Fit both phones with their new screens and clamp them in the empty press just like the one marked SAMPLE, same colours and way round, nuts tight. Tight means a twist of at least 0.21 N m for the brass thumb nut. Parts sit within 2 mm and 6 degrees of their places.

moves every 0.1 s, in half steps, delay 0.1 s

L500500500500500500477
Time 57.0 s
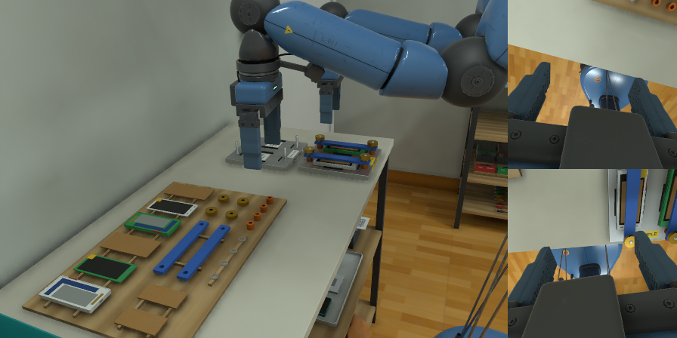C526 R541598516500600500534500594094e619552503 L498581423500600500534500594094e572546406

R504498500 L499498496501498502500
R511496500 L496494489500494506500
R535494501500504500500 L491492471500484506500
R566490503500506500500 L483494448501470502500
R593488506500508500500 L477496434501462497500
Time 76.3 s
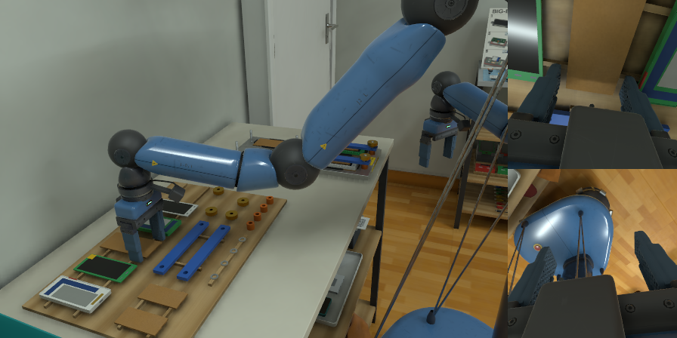C526 R626651550500600500587500550094e664608482 L433642444500600500540500592072e512594440

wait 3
L500500500500500500496
hold
hold
L501482502
L504462505
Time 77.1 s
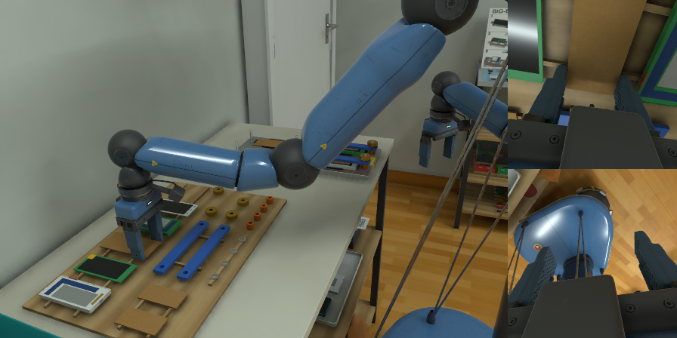C526 R626651550500600500587500550094e664608482 L433642444500600500540500592058e512594440

L511446517
L523442536499500503500
L543462563502502510500
L558486584504502516500
L568498600504500516500
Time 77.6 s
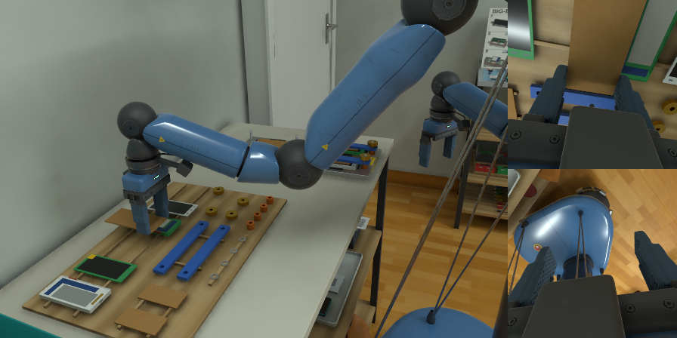C526 R626651550500600500587500550094e664608482 L438630452496600501540501592058e516597443

L571500605504500511500
L571502607507502508500
L571502607509502505500
L573502606507502501500
L573500606506502500500
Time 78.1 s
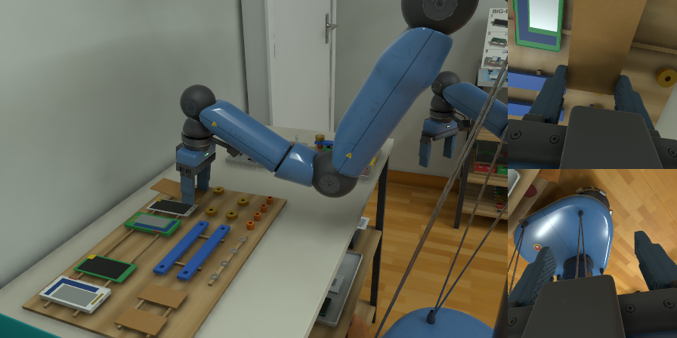C526 R626651550500600500587500550094e664608482 L458630481485599506541501591058e534606451

L572500609506502500500
L571500607506502498500
L571500607505502496500
L571500607504502494500
L571500607503502492500
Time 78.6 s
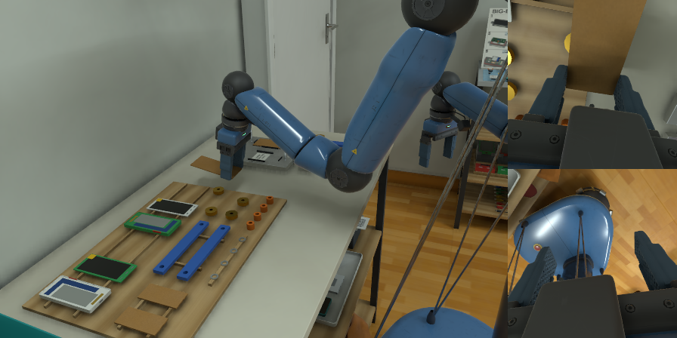C526 R626651550500600500587500550094e664608482 L478630510486598510542497591058e542608459

L571500607501502493500
L571500607499502492500
L568498604496500491500
L558500591494500491500
L549506573493502492500
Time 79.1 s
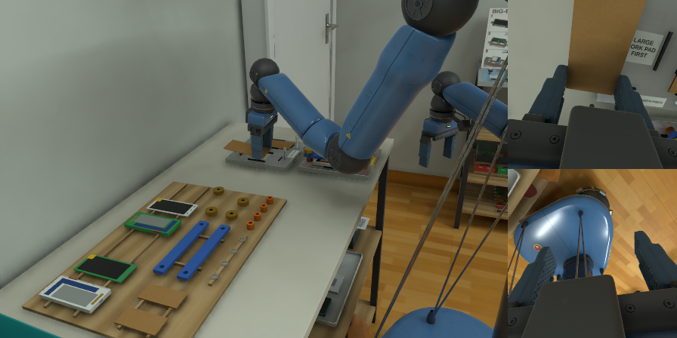C526 R626651550500600500587500550094e664608482 L498630539493599509543495590058e544603474

L531524544490502491500
L513540521488500492500
L503540507491500495500
L501528502
L500514500
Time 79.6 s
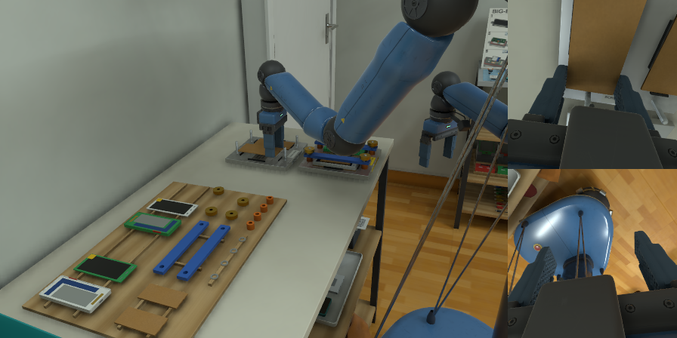C526 R626651550500600500587500550094e664608482 L505637550500600500543500590058e544598483

hold
hold
hold
hold
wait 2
L500502500
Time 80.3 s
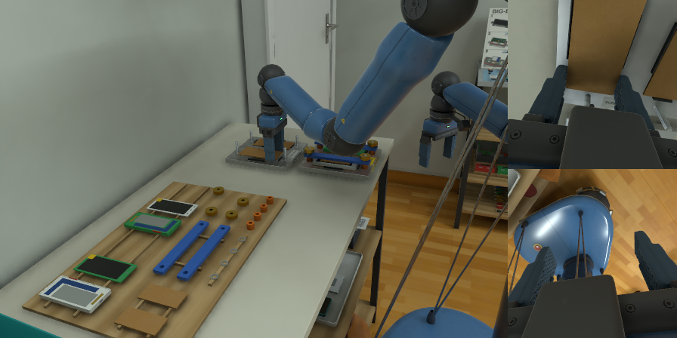C526 R626651550500600500587500550094e664608482 L505639550500600500543500590058e544598483

L500504500
L500508500
L500510500
L500508500
L502506499
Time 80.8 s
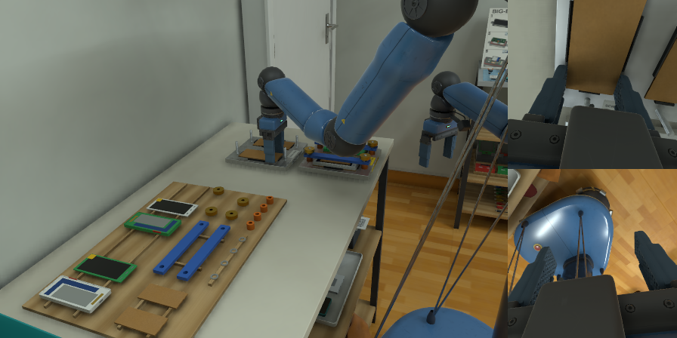C526 R626651550500600500587500550094e664608482 L505641550500600500543500590058e544598483

hold
L500500500
hold
hold
L500500500500500500510
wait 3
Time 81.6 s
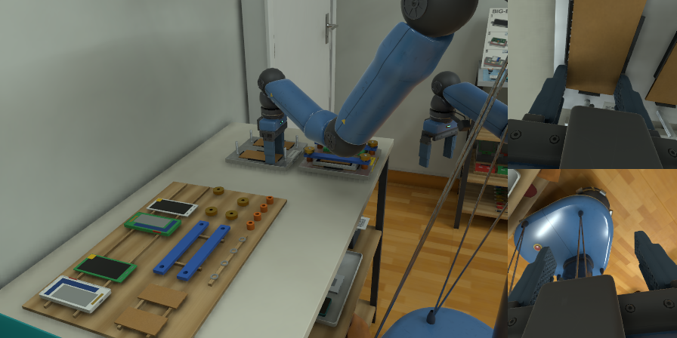C526 R626651550500600500587500550094e664608482 L505642550500600500543500590062e544599483

hold
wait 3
L499480498500500500504
L496464495
L487464484502500499500
L472474468
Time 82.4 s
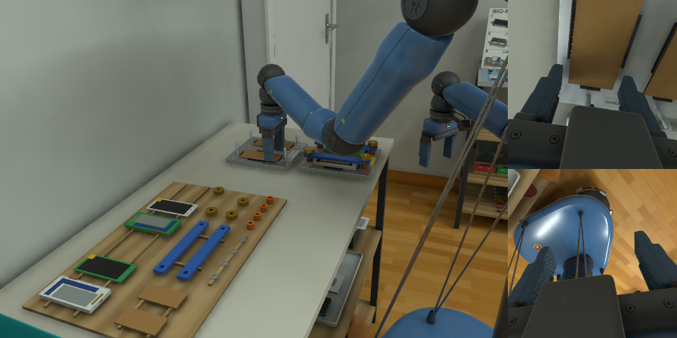C526 R626651550500600500587500550094e664608482 L505638550500600500543500590068e544598483

L452486446503498503500
L433496426506498504500
L422500413504498505500
L418500408502498506500
L417500406
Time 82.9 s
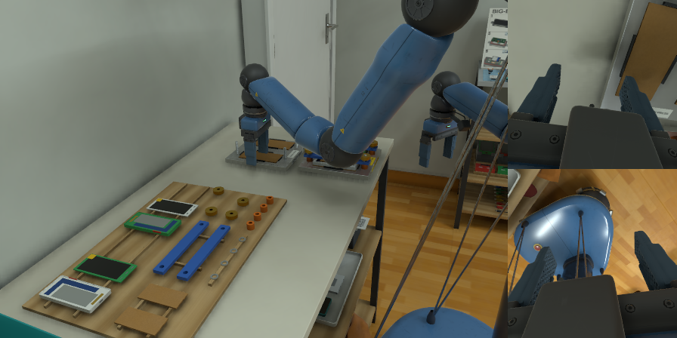C526 R626651550500600500587500550094e664608482 L490634534498600504542498591072e540602474

L417500406
L415500407498500501500
L415500407496498500500
L417498406495498498500
L417498406494498496500
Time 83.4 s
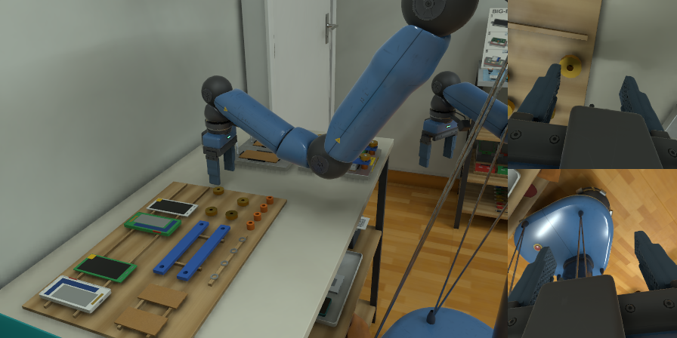C526 R626651550500600500587500550094e664608482 L467634508497600503541498591072e531602464

L417500406496498495500
L417500406497500497500
L417500406497500499500
L419498412
L430498423
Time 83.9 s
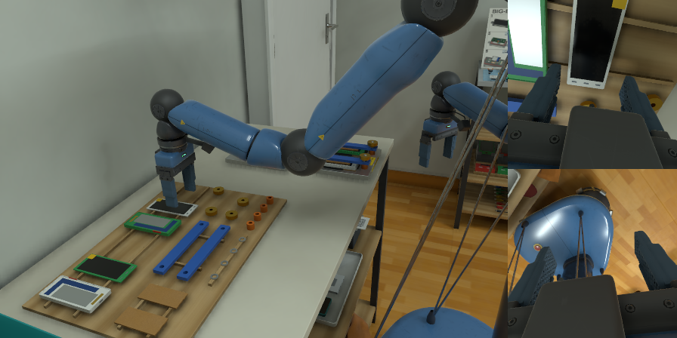C526 R626651550500600500587500550094e664608482 L444635482500600500541500591072e516595456

L445498438
L465500462500498500500
L484500481
L495498493
L500498500499500503500
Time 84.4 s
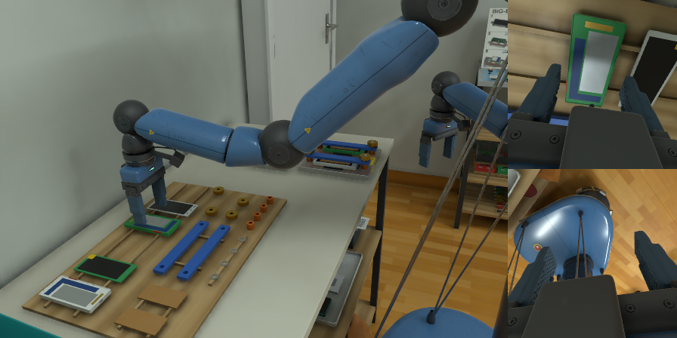C526 R626651550500600500587500550094e664608482 L431635468501600501540499592072e507588451

hold
L500500500
hold
L500504500
L500512500
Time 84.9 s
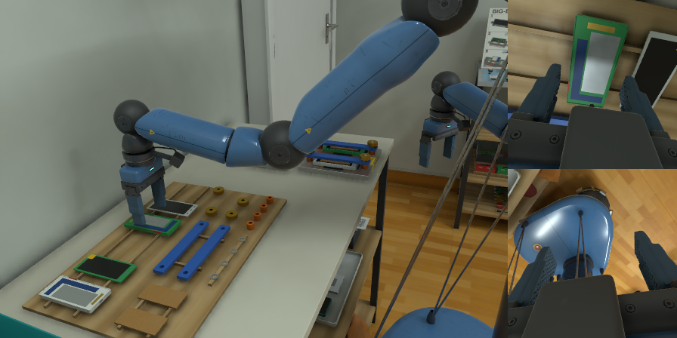C526 R626651550500600500587500550094e664608482 L430635468500600500540500592072e508589451

L500524500
L500532500
L500526500
L500516500
hold
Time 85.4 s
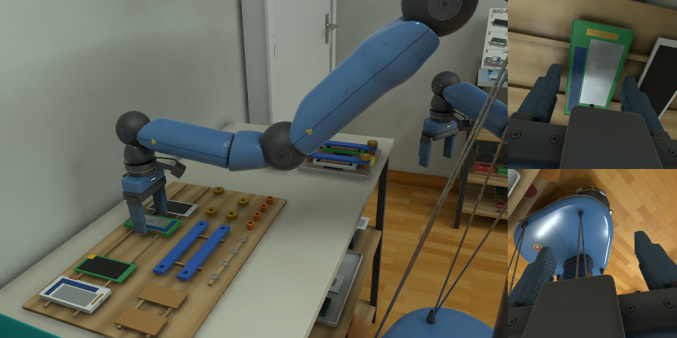C526 R626651550500600500587500550094e664608482 L430641468500600500540500592072e508589451

hold
L500500500500500500481
hold
L500498500
hold
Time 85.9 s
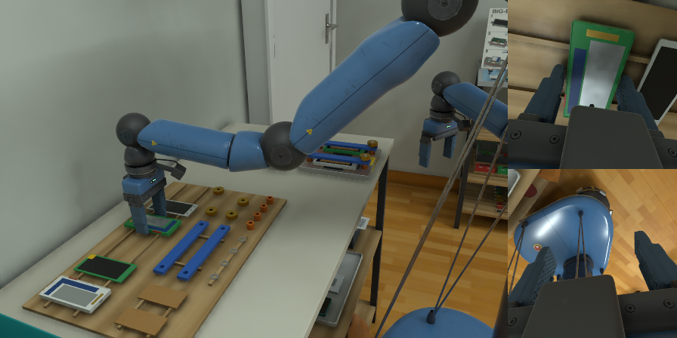C526 R626651550500600500587500550094e664608482 L430642468500600500540500592058e508589451

hold
hold
L500498500500500500493
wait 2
L502482499
L503460503500502500504
L509436511500510500500
L518422527500522500500
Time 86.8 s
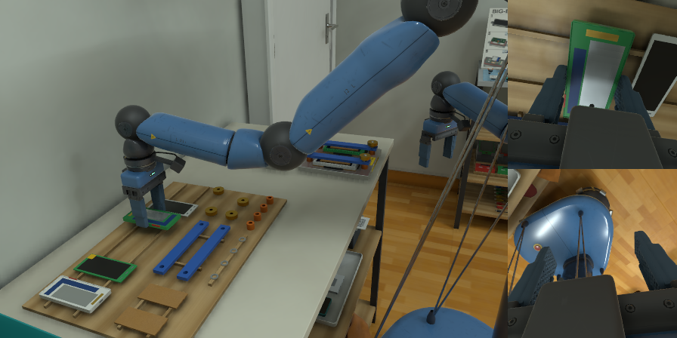C526 R626651550500600500587500550094e664608482 L431636468500600500541500591058e508589451

L537442554500544504500
L555474582501566508500
L569494602502584510500
L578498613501592513500
L580500617498596512500
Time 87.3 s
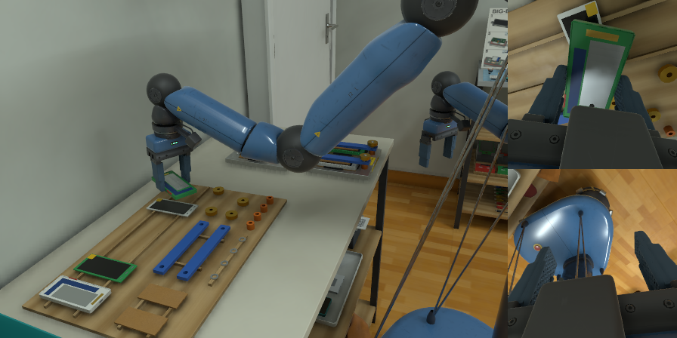C526 R626651550500600500587500550094e664608482 L444626488493600503584504554058e516594458

L580500619497598508500
L580500617495596504500
L580500617494596502500
L578500617494598500500
L578498617493598499500
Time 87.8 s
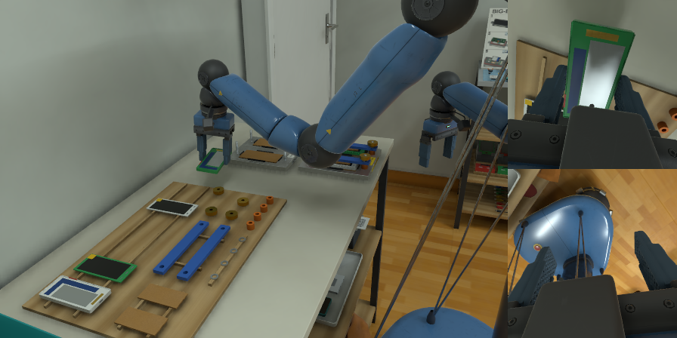C526 R626651550500600500587500550094e664608482 L467626521492599506593510465058e528598469

L580498619490598496500
L580498619489598494500
L580498617491596495500
L579498615494596496500
L578498613497596499500
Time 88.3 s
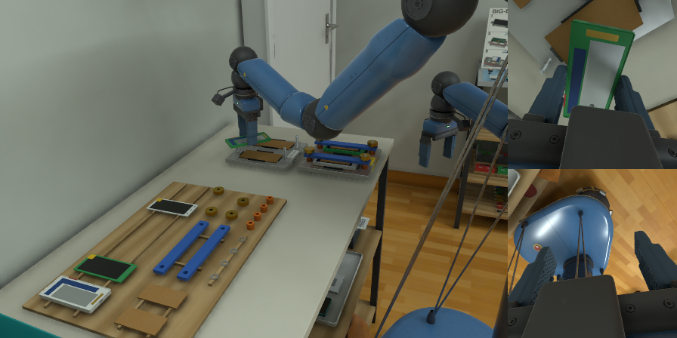C526 R626651550500600500587500550094e664608482 L489626553500600500526500404058e533590488

L572498609502590499500
L559506588502574499500
L543518564502554499500
L523542536503530501500
L508558514503512501500
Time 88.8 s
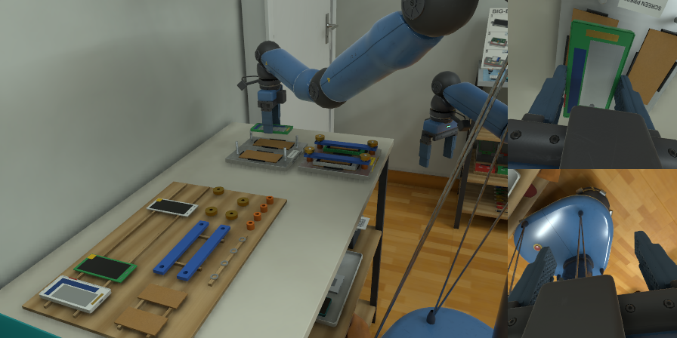C526 R626651550500600500587500550094e664608482 L506629577500600500459500409058e538577504

L499550503
L497530499
L497512499
hold
hold
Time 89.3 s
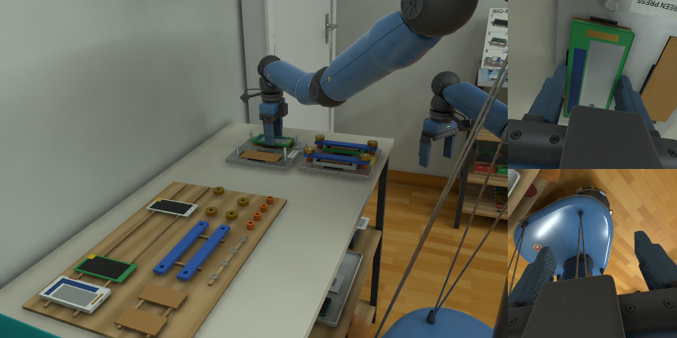C526 R626651550500600500587500550094e664608482 L506639578500600500456500410058e539576505

hold
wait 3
L502502499
L502504499
L500506500
L500506500
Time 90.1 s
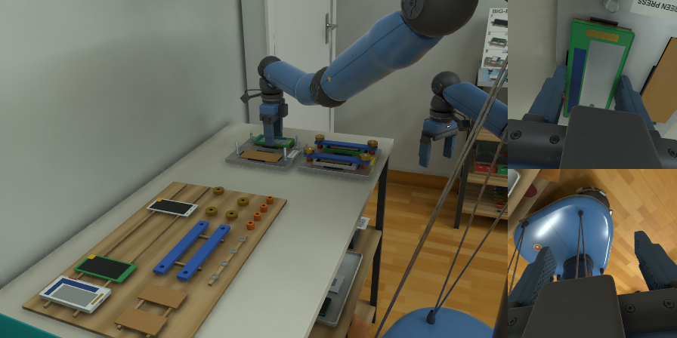C526 R626651550500600500587500550094e664608482 L506639578500600500456500410058e539576505

hold
L500502500
hold
hold
L500498500500500500510
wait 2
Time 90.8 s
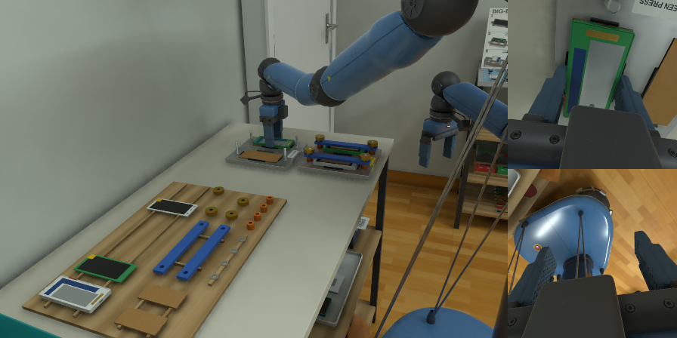C526 R626651550500600500587500550094e664608482 L506640578500600500456500410058e539576505

hold
hold
hold
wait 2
L500482500500500500503
L499466496500498500500
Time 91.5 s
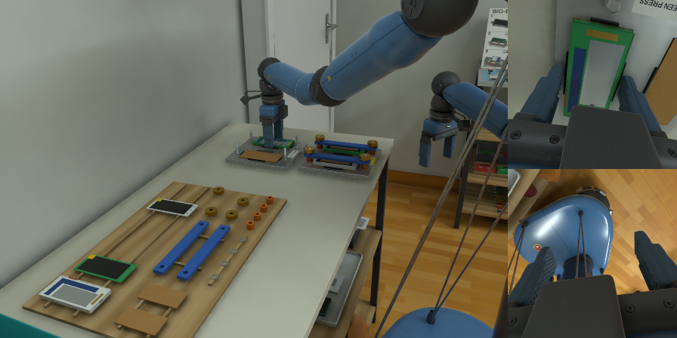C526 R626651550500600500587500550094e664608482 L506640578500600500456500410068e539576505

L495468487500494500500
L486480471500486500500
L470490443499470498500
L457498416499456498500
L447502394500444500500
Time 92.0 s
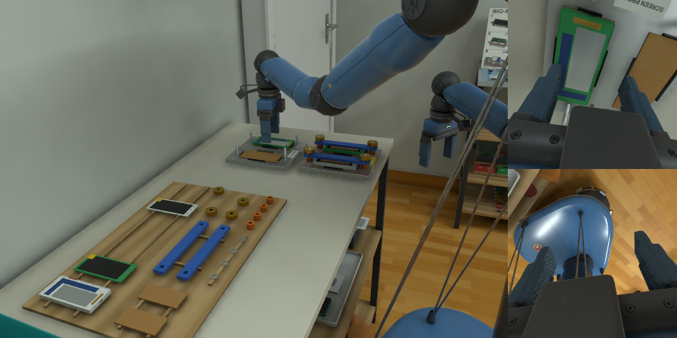C526 R626651550500600500587500550094e664608482 L502634571500600500468500405071e538582500

L439500382498438501500
L437500377498436501500
L437500377500434500500
L435502377503434501500
L435500377506436504500
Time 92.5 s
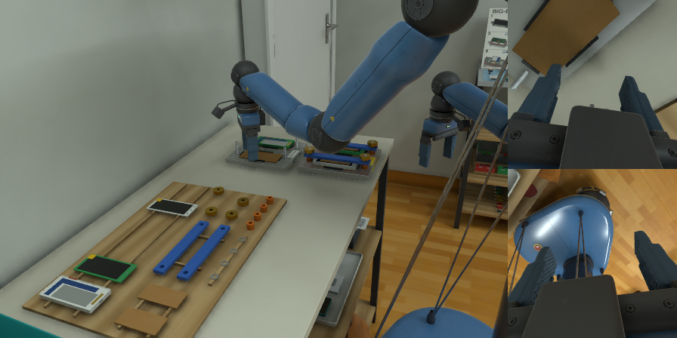C526 R626651550500600500587500550094e664608482 L486634540500600501525501403071e535596480

L437500377507436506500
L437500377505434507500
L435500377503434503500
L436500379503436501500
L436502379503436501500
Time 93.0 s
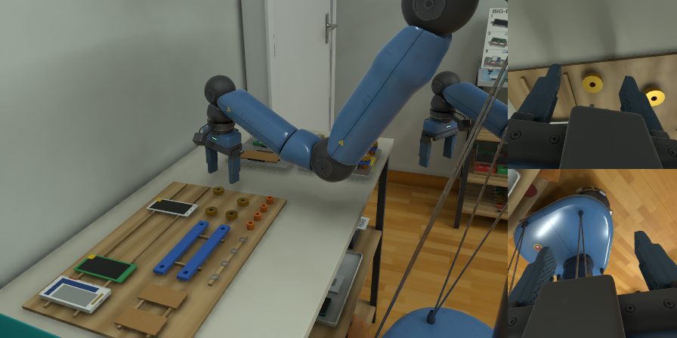C526 R626651550500600500587500550094e664608482 L468634506494600505577508437071e534604462

L435502377502436499500
L436500379499436496500
L436498379498436494500
L436500379499436492500
L437500377498434490500
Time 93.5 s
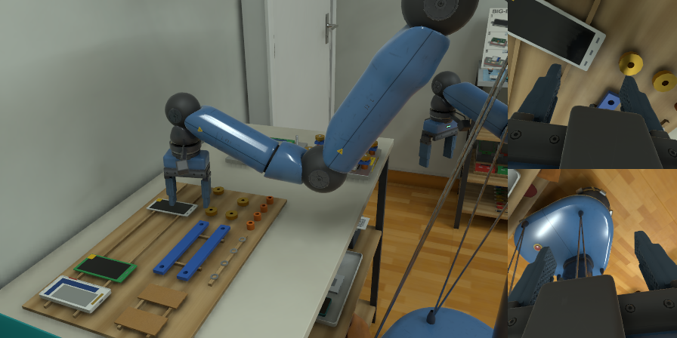C526 R626651550500600500587500550094e664608482 L450634473494600502600506493071e526602450

L437500377499434492500
L436500379499436496500
L436500379499436498500
L438498378500436500500
L438498378498436501500
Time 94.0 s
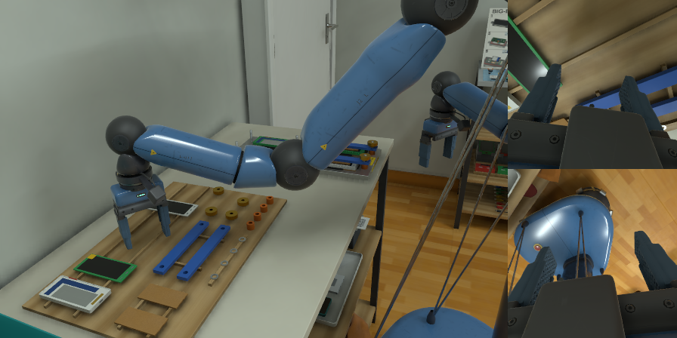C526 R626651550500600500587500550094e664608482 L433635439501600501585499553071e510593438

L438498383498438501500
L446500399498446501500
L457500420499458503500
L472498451499474503500
L485496478499488503500
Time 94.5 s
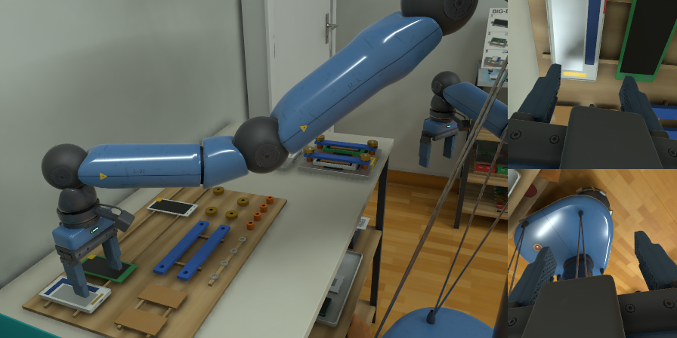C526 R626651550500600500587500550094e664608482 L418635409501600500545499589071e496575424

L495498493498496501500
hold
L498500501500500500500
hold
hold
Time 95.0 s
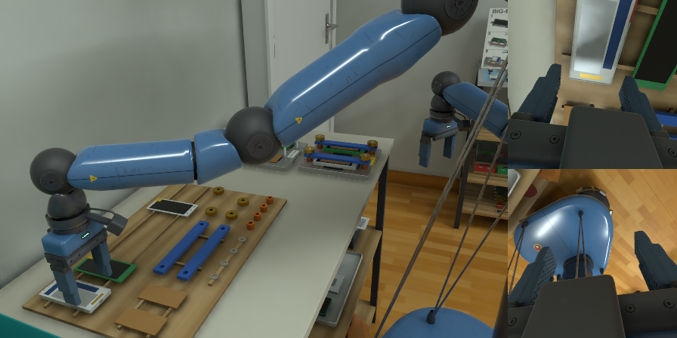C526 R626651550500600500587500550094e664608482 L416635406500600500540500592071e494571422

L501504502
L501512502
L500522500
L500530500
L500526500
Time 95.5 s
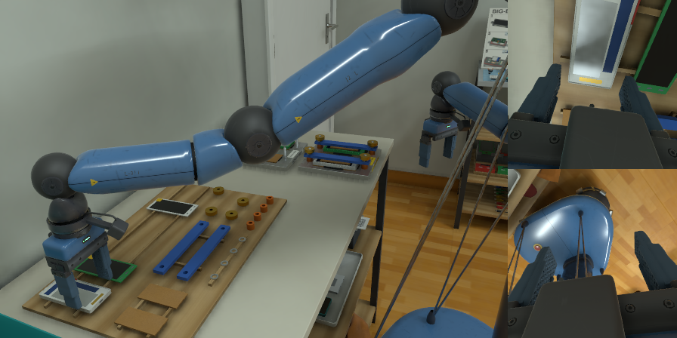C526 R626651550500600500587500550094e664608482 L416637406500600500540500592071e494571422

L500516500
hold
hold
L502500499500500500481
hold
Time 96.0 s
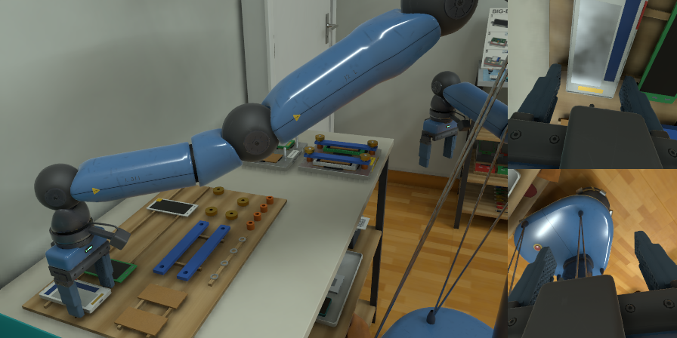C526 R626651550500600500587500550094e664608482 L416641406500600500540500592071e493570422

L500500500
hold
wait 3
L500498500500500500493
hold
hold
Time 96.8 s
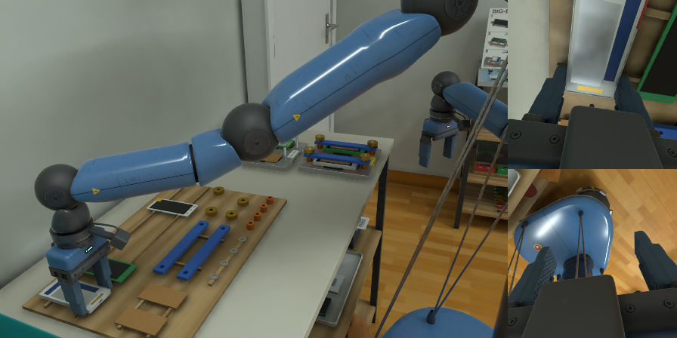C526 R626651550500600500587500550094e664608482 L416642406501600500540500592058e493570422

L501480502
L504460505501500502504
L512448519
L524446538500500500500
L540464568
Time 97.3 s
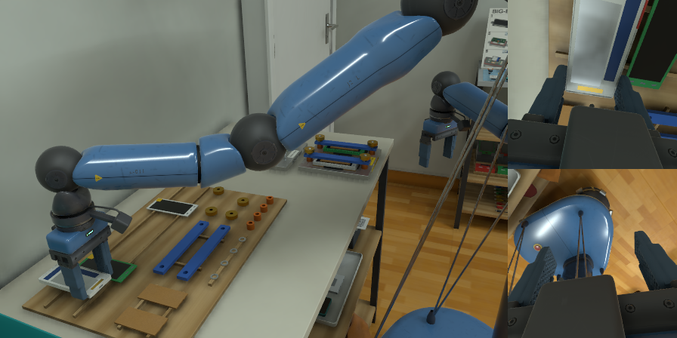C526 R626651550500600500587500550094e664608482 L418633409499600500540500592058e496575423

L557488593
L566500609
L571502616500502500500
L571502618501502508500
L571500618502500516500
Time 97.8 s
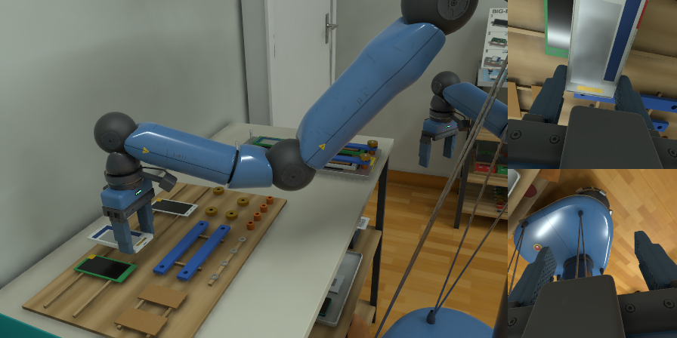C526 R626651550500600500587500550094e664608482 L434630436498600499541501591058e510592436

L573500617505500517500
L574500619506502515500
L571502618506502510500
L569502619507502506500
L569500619508502503500
